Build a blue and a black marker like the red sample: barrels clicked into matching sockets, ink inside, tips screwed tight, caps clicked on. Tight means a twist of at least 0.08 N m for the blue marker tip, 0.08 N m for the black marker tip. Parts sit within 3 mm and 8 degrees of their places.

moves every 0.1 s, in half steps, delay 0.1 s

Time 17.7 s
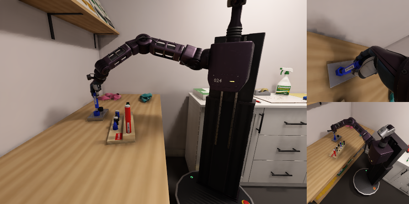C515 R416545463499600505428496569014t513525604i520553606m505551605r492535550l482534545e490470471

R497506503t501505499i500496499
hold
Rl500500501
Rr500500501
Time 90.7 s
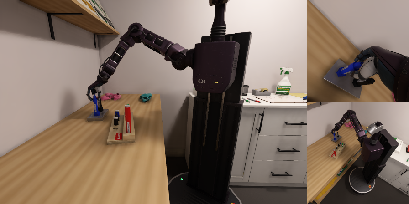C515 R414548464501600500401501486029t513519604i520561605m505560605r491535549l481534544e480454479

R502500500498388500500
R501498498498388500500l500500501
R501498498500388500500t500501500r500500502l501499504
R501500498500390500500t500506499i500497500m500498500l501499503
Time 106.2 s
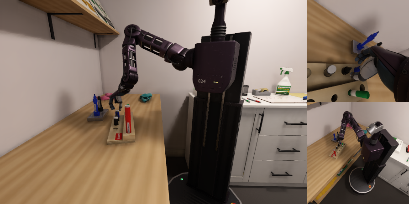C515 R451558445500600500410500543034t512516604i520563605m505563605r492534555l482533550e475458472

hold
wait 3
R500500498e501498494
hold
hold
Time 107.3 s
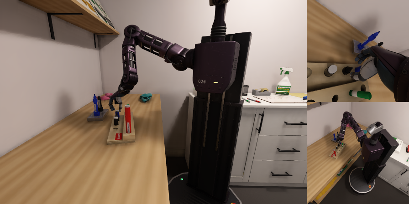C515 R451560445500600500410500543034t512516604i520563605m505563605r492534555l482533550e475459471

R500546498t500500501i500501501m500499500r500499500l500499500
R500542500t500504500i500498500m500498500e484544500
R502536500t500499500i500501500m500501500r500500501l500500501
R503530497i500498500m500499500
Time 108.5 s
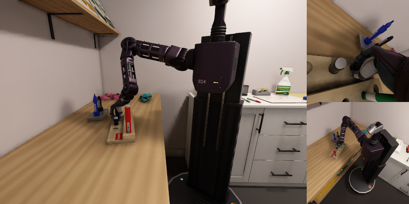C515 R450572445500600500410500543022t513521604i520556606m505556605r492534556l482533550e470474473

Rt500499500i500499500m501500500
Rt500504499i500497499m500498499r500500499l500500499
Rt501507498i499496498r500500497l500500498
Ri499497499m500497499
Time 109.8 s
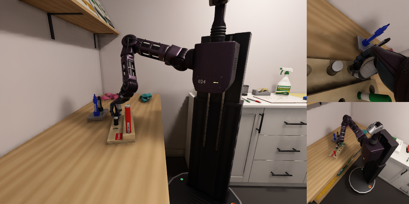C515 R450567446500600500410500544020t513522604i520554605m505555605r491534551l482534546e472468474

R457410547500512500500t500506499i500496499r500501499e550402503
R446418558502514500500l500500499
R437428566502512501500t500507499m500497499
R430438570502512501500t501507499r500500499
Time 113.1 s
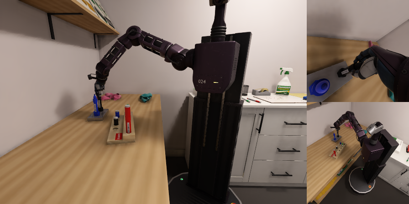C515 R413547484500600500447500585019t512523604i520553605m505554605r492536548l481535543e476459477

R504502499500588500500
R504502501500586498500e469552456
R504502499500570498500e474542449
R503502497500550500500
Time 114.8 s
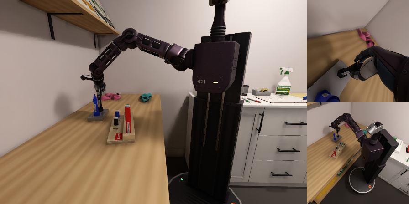C515 R413549485500600500468500595029t512517604i520559605m505560605r492536547l481535543e473461471

R502498500500388500500r500499504l501498505
R501498498500386500500m501501500l500500503
R501498498498386500500r500499503l500500502
R503500497498388500500l500500501
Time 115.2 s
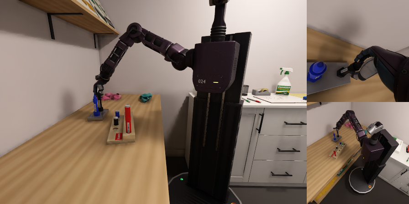C515 R413548485500600501412500547030t513518604i520560605m505560605r492535551l482533547e479454479

R502500500500388500500r500499503l501500501
R502500500500386502500l501500501
R502500500500388500500
R500498498498388500500r500500501l500500501
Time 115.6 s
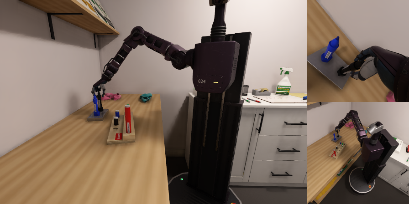C515 R414548485500600501404500473031t513518604i520560605m506561605r492533555l482533549e483457488

R500500498500390500500t500501500l500499501
R501500496500402500500t500506499i499497499m500498499r500501500
R503500497500418498500t500502500i500498500m500498500
R503498495498428499500t500504500i500498500e483600508
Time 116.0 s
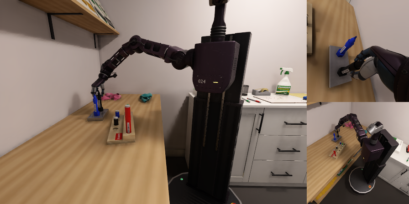C515 R413549484499600500447500415029t513519604i520560605m506561605r492534555l482533550e478470491

R503498497498446500500t500503501i500497501m500496501
R505500503500468500500t500499500i500496500m500496500r500499501
R507498503502484500500i500495500m500495500
R506498499t500503499i500498499m500499499
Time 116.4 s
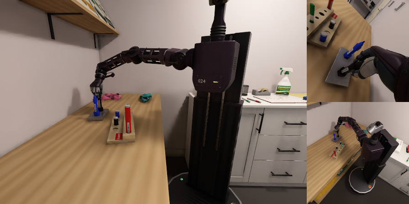C515 R413548484499600499482499402022t513522605i520557606m506557605r492534555l482533550e476485492

R505498495500510500500t500509498i499497499m500498499r500500498l500501499
R503502493498528500500t501514497i499495498m500497498l501500498
R503500493498556500500r500500497
R503500497500582500500t501511498i499494499m499496499l501500498
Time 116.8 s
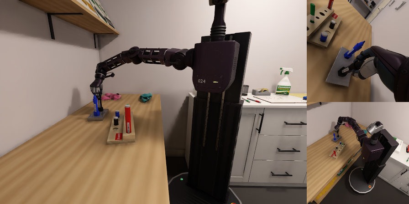C515 R413549484500600500477500403019t512524604i520556605m506555605r492534554l482533549e476483492

R504500501502602500500t502510498r500500498l501500498
R504500501502610500500r500500498
R502500501500612500500i499493498r500500498l500500498
R502500500500612500500
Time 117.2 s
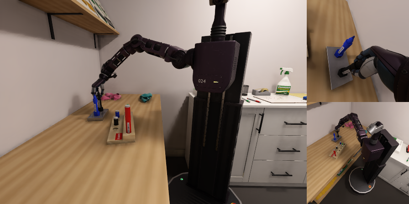C515 R413549484500600500426500433018t511525604i520556605m505555605r492533552l483533547e481465492

R502500500500610500500t503509497r500500498l500500498
R502500500502610500500
R502500500502612500500t503510497i499494498r500500498l500501498
R500498498502612501500e468486405
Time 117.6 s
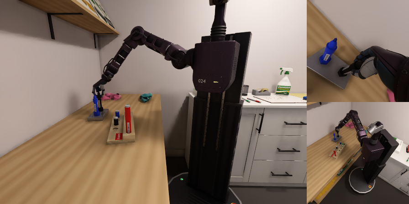C515 R413549484500600499400500501018t512524604i520555605m505555605r492533550l482533545e482456486

R500498498502610501500
R500500498502610500500r500501499l500501499
R501500498500610500500
R501498498500610500500
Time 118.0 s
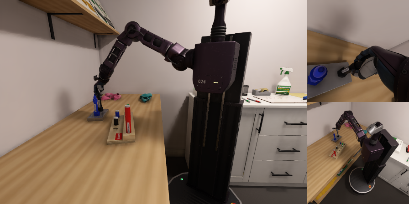C515 R413549484500600501428499569018t512524604i520555605m505554605r492533548l482534543e476455469

R502498500500610500500
R502498500500612500500r499501499e466572475
R502500500500592500500
R502498500500564500500e480552474
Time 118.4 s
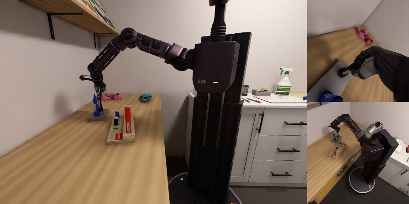C515 R413549484500600501493499600018t512524604i520555605m505554605r492534548l482535543e471465465

R502498501498534500500
hold
Rr500501500
hold
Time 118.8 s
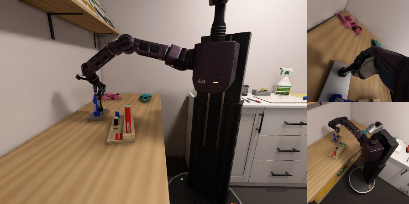C515 R413549484500600500524500597018t512524604i520555605m505554605r491535547l482535543e468471462

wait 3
R504498501
hold
hold
R502498501502498500500t501509498i499495499
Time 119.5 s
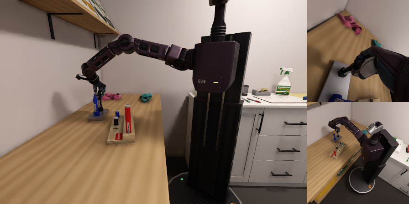C515 R413549484500600500524500597018t513524604i520555605m505554605r491536547l482535543e468471462

R502498501502494500500t501504499i500498499m500499499
R503496503500486500500t500499500i500501500m500501500
R503494505500472500500t500498500i500503500m500503500
R503494505500440500500t500497500i500504500m500504500
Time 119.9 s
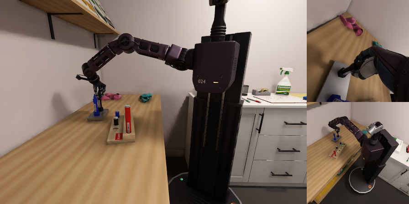C515 R413549484500600500517500598021t512522604i520556605m505555605r491536547l482535543e468470462

R503496503500410500500i500503500e525438521
R504498499500392500500
R504496499500386502500
R502498500500386502500e527456518
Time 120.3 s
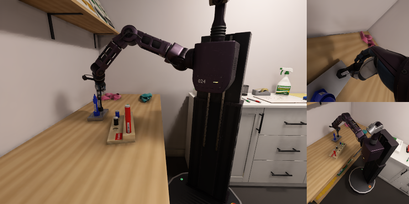C515 R413548485500600501460499591028t513519604i520559605m505558605r491536547l482535543e473460466

R502498500500388500500
R504498499500386498500
R504500499500386498500
R504502499498388500500m500501500r500500501l500500501
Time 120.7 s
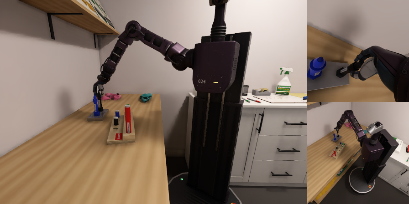C515 R413548485500600501407500538027t513519604i520559605m505559605r491536547l482535543e478453472

R502500500498388500500t500499500i500501500r500499503l500499503
R501500498500388500500m501502500r500497504l500498505
R501500498500386502500r500499505
R500500498500388502500l500500503
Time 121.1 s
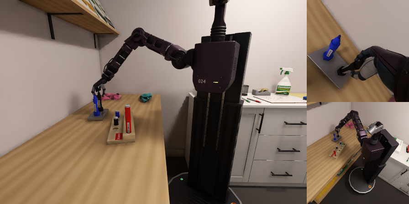C515 R414548485500600500407500464029t513519604i520560605m505560605r492533551l482533546e483458490

R500498498500388500500r500500504l501500503
R501498498500400498500t500505500i500499500m500499500r500500502l501500502
R503498497500416498500t500501500i500498500m500498500r500500502
R503498495498426500500t500503500i500499500m500499500
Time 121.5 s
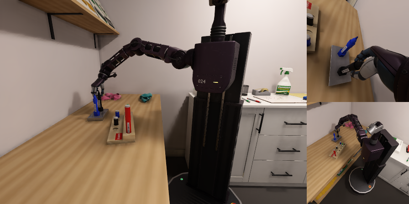C515 R413548485500600500453500412027t513520604i520560605m506560605r492534555l482533550e480471494

R503498495500444500500t500503500i500497500m500497500
R505500503500468498500i500496500m500496500e491578498
R507500504500486498500t500498500
R506500499500496500500i500501500m500496500
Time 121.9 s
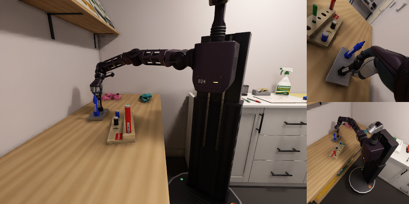C515 R413548485500600499484499401022t513523604i520557605m506557605r492534555l482533550e476487493

R506500492500510500500t500502500i500499500m499500500
R506500490500528500500t500508498i500497499m500498499r500500499l500500499
R505500495500558500500t501513497i499494499m500497499r500500497l500500498e515404501
R504500499500586502500t501508498i499497499m500498499
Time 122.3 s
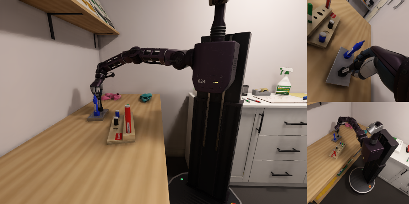C515 R413549484500600499474499404020t512523604i520556605m505555604r492534555l482533549e477484493

R504498501502604500500i499497499l501500498
R505498503500610500500t502508498i499496499m500497499r500500498l501501498
R502498501500612500500t502509498i500495499m500496499r500500498
R502498500500612500500r500500498l500500498
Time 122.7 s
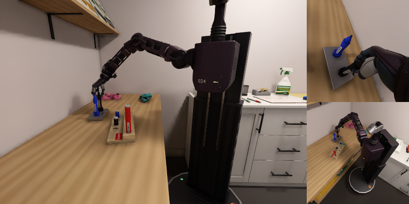C515 R414549484500600499419500442019t512525604i520557605m505556604r492534552l483533547e482465493

R501498498502612500500i499494499m500495499r500500498l500500498
R501498498502610500500t502509498i499493499r500500498
R502498500502610501500t502510498r500501498l500500498e474478424
R500498500502610501500
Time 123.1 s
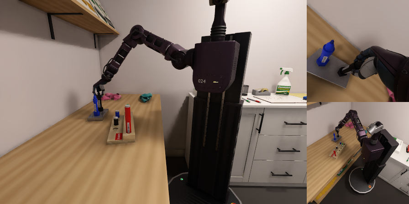C515 R414549484500600500401500513018t513524604i520556605m505555605r492534549l482534545e482455486

R500498500502610501500e466502414
R501500498500610500500r500501499l500501499
R503500497500612500500
R504500499500612498500e471548474
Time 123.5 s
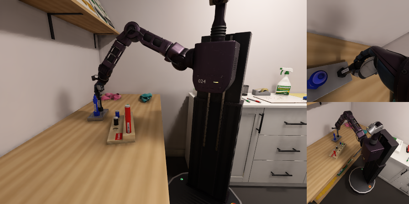C515 R413549484499600501436499577018t512524604i520555605m505554605r492535548l482534543e476455470

R502498500500610500500
R502498500500610500500t502511497i499495498r499501499l500501500
R504500499500588500500e474564475
R504500501498560500500
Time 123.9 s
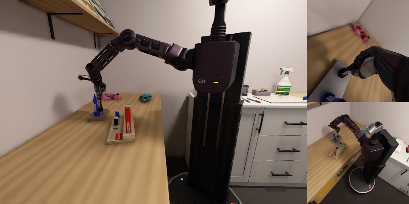C515 R413549484500600501504499600018t512524604i520555605m505554605r491536547l482535543e470465465

R504498501500530500500
R502498501500512500500
hold
hold
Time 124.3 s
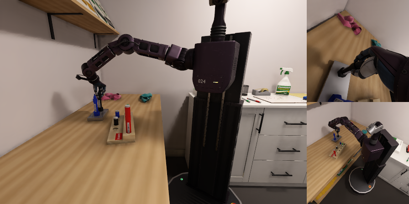C515 R414549484500600500524500597018t512524604i520556605m505555605r491536547l482535543e468471463

R502498501500498500500t502509497i499495499
R502498501500494500500t501504499i500498499m500498499
R503496503500484500500t500499500i500501500m500501500
R503494505500470500500t500498500i500503500m500503500
R501494506500440502500t500496500i500505500m500505500e517452510
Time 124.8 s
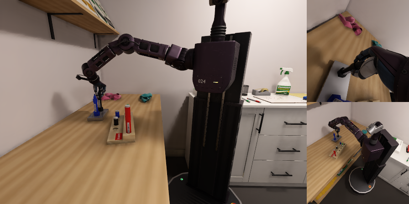C515 R414549484501600500520500598020t512523604i520556605m505555605r491536547l482535543e468470463

R501496504500410502500i500503500
R504496501500392500500
R504498499500388500500e530446522
R502498500500386500500
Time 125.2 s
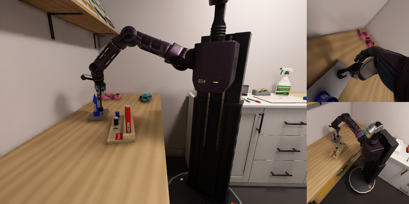C515 R413548485500600501468500595029t513518604i520560605m505559605r491536547l481535543e473460466

R502498500500386500500
R504498499500388500500
R506500499500388500500
R504502499498388500500m500501500r500500501l500500501
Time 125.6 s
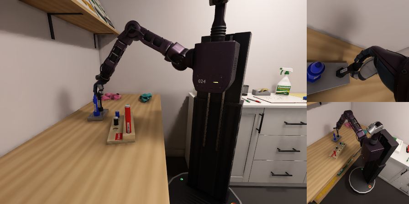C515 R413548485500600501411500546029t513518604i520560605m505560605r491536547l481535543e478453473

R502500500498388500500i500501500r500500503l501498504
R500500498500388500500r501497504l500499503
R500500498500386502500t500499500r500498505l501498504
R500500498500388502500r500500503l500500503
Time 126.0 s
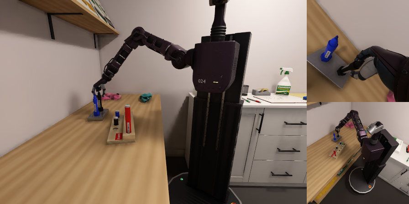C515 R414548485500600500404500473029t513519604i520560605m505560605r491535550l482534546e483458490

R501498498500388500500t500501500r500500504l501499504
R503498497500402498500t500505499i499499500m500498500l500500502
R503500497500414498500t500502500i500498500
R503500495500426500500t500504500i500499500
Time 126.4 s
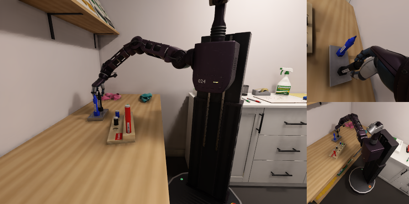C515 R413548485499600500447500415028t513519604i520560605m505560605r492534555l482533550e480471494

R503498495500446500500i500497500m500496500
R504498501500468500500t500503500i500496500
R507498503500486498500t500499500m500496500
R506500501500496500500t500499500i500501500m500499500
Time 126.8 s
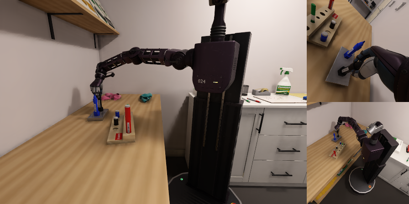C515 R413548485499600500483500402022t513523604i520557605m505556605r492534555l482533550e476486493

R505500495500510500500t500504499i499499499
R504502491500524500500t501509498i499497499m500497499r500500498l501500498
R504500491500554500500t501510498i499496500m500496499
R505500495500582500500t501506499i500497500m500497499r500500497
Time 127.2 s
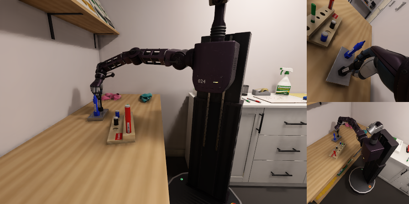C515 R413549485500600500478500402020t513524604i520557605m505556605r492534555l482533549e477484493

R507498503500604500500t501507499i500497500m500496499l500500498
R505498503500612500500t502508498i500496499r500500498
R502500501500612500500t502509498i499495499m499495498r500500498l500500498
R502500500500612500500r500500498l500501498
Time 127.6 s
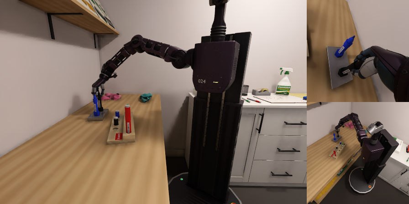C515 R414549484500600500426500433019t512525604i520557605m506555605r492534552l482533547e482465494

R501498498500612500500t501510497i499493498m499494498r500500498
R501498498502610500500m500494498r500500498l500501498
R500498498502610500500r500501498e473474418
R500498498502612501500e464484399
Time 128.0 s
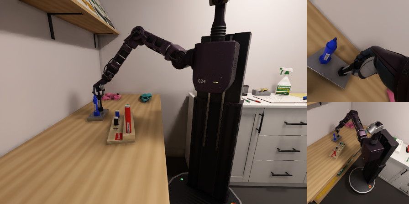C515 R414549485500600499400500502018t512525604i520556605m505554605r492534549l482534544e482456486

R502498500502612501500
R502498500502610501500
R501498498500610500500t502512497i499495499m500496499r500501499l500501499
R502498500500610498500
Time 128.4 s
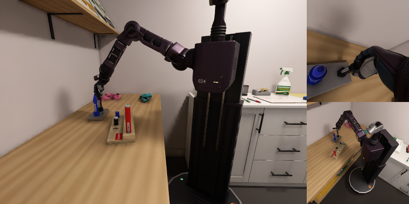C515 R413549485499600501428499569018t512524604i520555605m505554605r492535548l482534544e476454468

R502498500498610499500
R502500500500610500500
R502498500500592500500e472568476
R504498501500564500500
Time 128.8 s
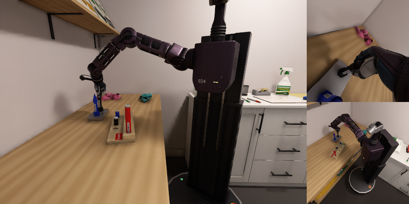C515 R414549484500600500494500600018t512524604i520556605m505554605r492535547l482535543e470464465

R504498501500534500500
hold
R502498501
hold
